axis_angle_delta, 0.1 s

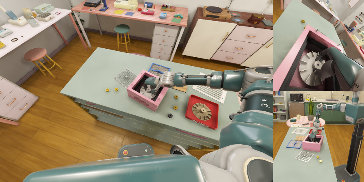R 503 -132 57, 0 0 -100, 76 65 0, 23, tips 16 28 124, 24 65 126, 6 67 125, -10 43 55, -22 41 51. Base. Head -5 58. Camera 122 -10 669, 53 -4 -85, -9 -100 0

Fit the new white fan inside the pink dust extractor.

position: 0.0 0.0 -0.6; rotation: 0.03 -1.00 -0.09 0.1; gripper: 0.9; thumb: 0.1 1.2 -0.3; index: -0.2 -0.5 -0.2; middle: 0.0 -0.5 -0.2; ring: 0.0 0.0 0.0; little: 0.0 0.0 0.0
base: 0.0 0.0 0.0
head: 0.1 -0.2
